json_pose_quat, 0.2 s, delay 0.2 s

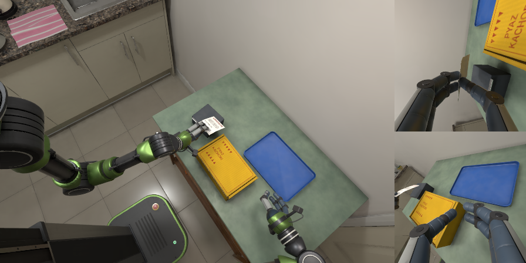R 604 -205 1029, 48 62 -62, 50 -78 -39, 12, tips 0 -15 145, 12 14 146, -12 14 146. L 552 162 1031, 96 11 -26, -26 -3 -97, 0, tips 0 5 144, 12 -7 146, -12 -7 146. Base. Camera 308 -145 1830, 24 35 -90, 84 -55 1
{"right": {"position": [0.604, -0.205, 1.029], "rotation": [0.286, -0.882, -0.173, -0.331], "gripper": 0.012, "thumb": [0.000, -0.015, 0.145], "index": [0.012, 0.014, 0.146], "middle": [-0.012, 0.014, 0.146]}, "left": {"position": [0.552, 0.162, 1.031], "rotation": [0.454, -0.591, 0.529, -0.405], "gripper": 0.000, "thumb": [0.000, 0.005, 0.144], "index": [0.012, -0.007, 0.146], "middle": [-0.012, -0.007, 0.146]}, "base": [0.000, 0.000, 0.000]}

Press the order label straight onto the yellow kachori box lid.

{"right": {"position": [0.605, -0.188, 1.023], "rotation": [0.289, -0.892, -0.177, -0.300], "middle": [-0.012, 0.014, 0.147]}, "left": {"position": [0.562, 0.044, 1.031], "rotation": [0.441, -0.573, 0.549, -0.420], "thumb": [0.000, -0.008, 0.137], "index": [0.012, 0.003, 0.141], "middle": [-0.012, 0.004, 0.141]}}
